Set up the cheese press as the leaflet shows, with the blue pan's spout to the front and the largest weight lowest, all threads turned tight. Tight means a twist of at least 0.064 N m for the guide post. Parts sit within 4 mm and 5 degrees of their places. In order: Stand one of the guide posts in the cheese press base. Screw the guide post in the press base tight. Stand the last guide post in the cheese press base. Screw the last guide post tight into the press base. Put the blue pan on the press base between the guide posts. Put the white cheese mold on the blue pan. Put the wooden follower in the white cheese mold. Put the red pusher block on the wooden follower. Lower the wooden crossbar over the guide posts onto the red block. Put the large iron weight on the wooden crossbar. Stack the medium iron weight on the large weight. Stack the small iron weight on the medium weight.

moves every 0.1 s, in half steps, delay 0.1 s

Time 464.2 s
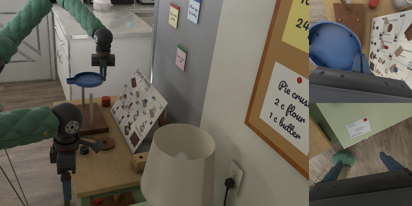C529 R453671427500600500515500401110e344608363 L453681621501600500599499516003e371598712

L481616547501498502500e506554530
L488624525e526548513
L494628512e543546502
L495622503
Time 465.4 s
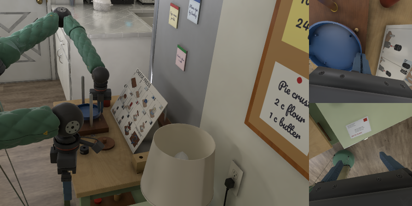C529 R453671427500600500515500401110e344608363 L451731627500600500599500516003e380631723

hold
hold
hold
hold
hold
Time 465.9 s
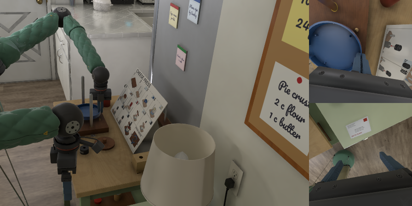C529 R454671427500600500515500401110e344608363 L451731628500600500599500516003e380632723

L497498502
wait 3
L497502499e509512499
L497508499e510524500
L497514502e508532504
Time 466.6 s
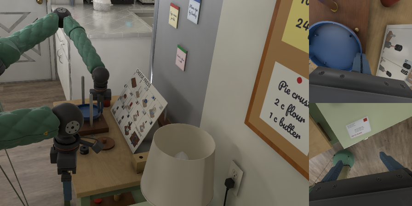C529 R453671427500600500515500401110e344609363 L451732627500600500599500516003e380634723

L498514504e508528502
L497512502e511516498
L497510499e511510498
hold
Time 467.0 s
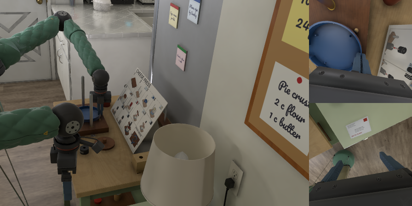C529 R454671427500600500515500401110e344608363 L451735628500600500599500517003e381638724

L498500501
hold
hold
L497498502500502500520
hold
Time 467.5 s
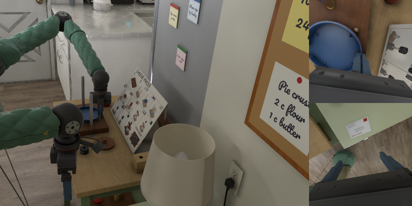C529 R454671427500600500515500401110e344608363 L451736628500600500599500516003e381638724

L498498501500500500500
L498498501
L498494501
L497472502
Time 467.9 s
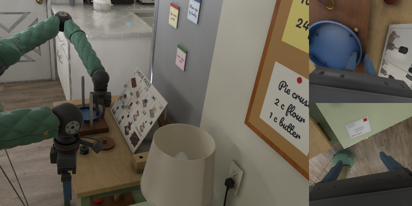C529 R454671427500600500515500401110e344608363 L451735628500600500599500516023e381638724

L498446504
L503420515500502500500e479472505
L510404532500506500500e468468507
L522412560500510500500e459480514
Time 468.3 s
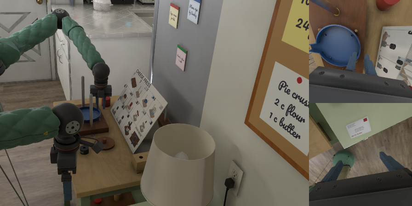C529 R453671427500600500515500401110e344609363 L452720631500600500599500514023e375633726

L532434585500514500505e455496519
L539456602500518500500e458508520
L543470611500520500500e462514519
L543480611500518500500e470516516
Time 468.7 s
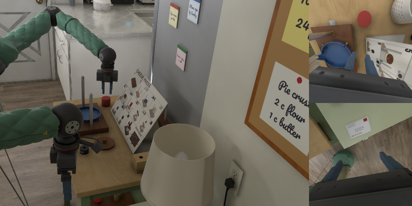C529 R453671427500600500515500401110e344609363 L460710650500600500600500502028e364634730

L544484613502518499500e479518512
L544490613502520499500e484514509
L543496611502520499500e492514506
L544500613500520500500e498514504
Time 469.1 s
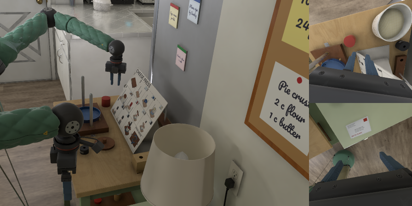C529 R453671427500600500515500401110e344609363 L469708674500600500599500488028e358637733

L540506608500518500500e506512501
L534518591502516499500e509510499
L527526571502512499500
L516528545502508499500
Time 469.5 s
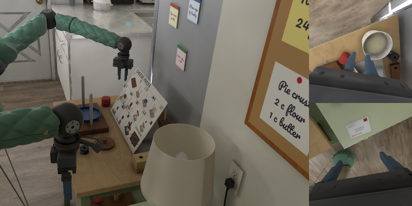C529 R453671427500600500515500401110e344609363 L477712694499600499597500476028e358640734

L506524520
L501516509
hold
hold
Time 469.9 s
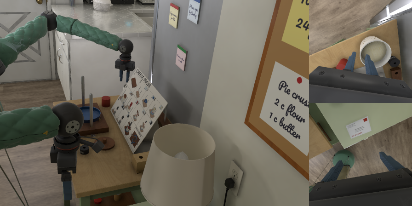C529 R453671427500600500515500401110e344609363 L478716697500600500597500475028e358641734

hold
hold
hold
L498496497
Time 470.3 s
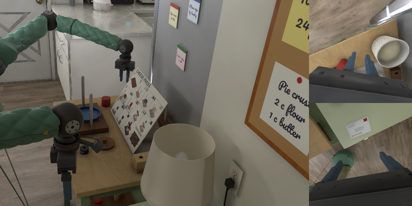C529 R453671427500600500515500401110e344609363 L478716697500600500597500475028e358641734

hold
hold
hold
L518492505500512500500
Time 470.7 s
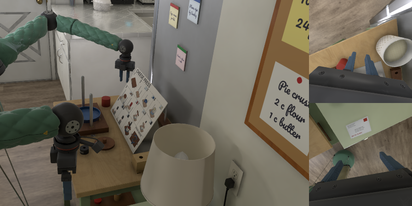C529 R453671427500600500515500401110e344609363 L478715696500600500597500475028e358641734

L543484509500524500500
L569478516500536500500e570482471
L581478519500544500500e578482466
L580486518500542500500e575490465
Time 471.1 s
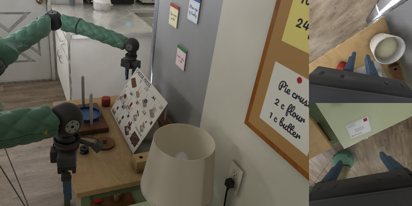C529 R454671427500600500515500401110e344608363 L491712700500600500588500453028e369638729

L563502515502536499500e566500469
L538514510501522497500
L516518506501510497500
L502514503
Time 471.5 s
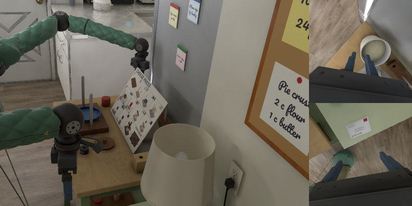C529 R454671427500600500515500401110e344609363 L501715702500600500578500438028e377639726

L498504501500502500500
hold
hold
L497516499
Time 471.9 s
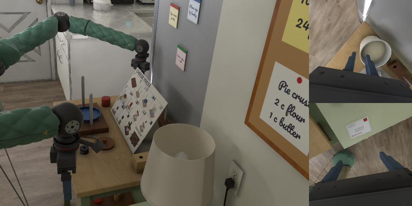C529 R453671427500600500515500401110e344609363 L501715702500600500578500437028e378639726

L497534499
L498546501
L498546501
L498538501
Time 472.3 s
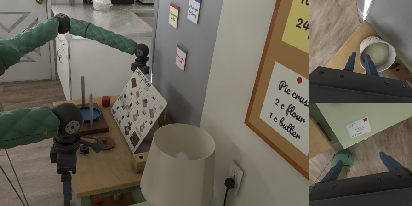C529 R454671427500600500515500401110e344609363 L501724702500600500578500437028e379643726

L497526499500500500472
L497512499
hold
hold
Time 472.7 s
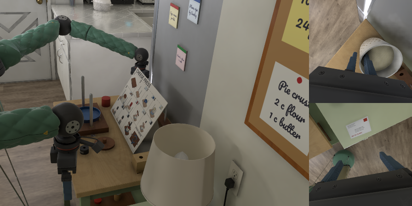C529 R453671427500600500515500401110e344609363 L501728702500600500578500437003e380644726

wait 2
L497492499
L497470499e512486492
L500438500
L501398497
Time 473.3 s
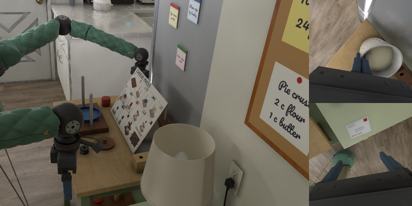C529 R454671427500600500515500401110e343609363 L501725702499600500578501437003e379642725

L497374499
L497362499e499458491
L497364499e504456488
L501362497e507456485
